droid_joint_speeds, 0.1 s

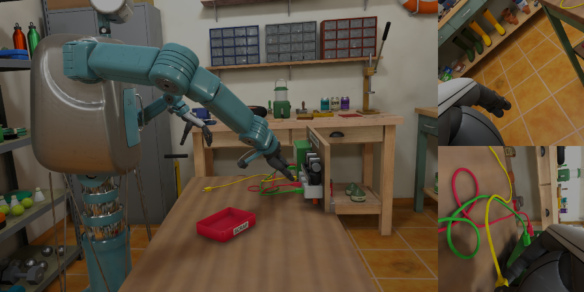R joints 94 36 -126 76 0 5 40, 639 -193 56, 62 -7 -78, 11 99 0, 0, tips 16 38 124, 16 59 126, 7 45 63. L joints -9 36 1 144 24 -89 28, 341 285 87, -11 0 -99, -99 0 11, 96, tips 15 12 123, 21 -106 124, 4 -106 125. Torso joints 274. Base. Camera 394 -1218 371, 3 98 -20, 100 -4 -6

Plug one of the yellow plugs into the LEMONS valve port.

[-0.01, -0.04, 0.00, -0.09, 0.01, 0.06, 0.01, 1.00, 0.000, 0.000, 0.000, 0.000, 0.000, 0.000, 0.000, 0.000, 0.000, 0.00, 0.00, 0.00, 0.00, 0.00, 0.00, 0.00, 0.00, 0.000, 0.000, 0.000, 0.000, 0.000, 0.000, 0.000, 0.000, 0.000, 0.000, 0.000, 0.000, 0.00]
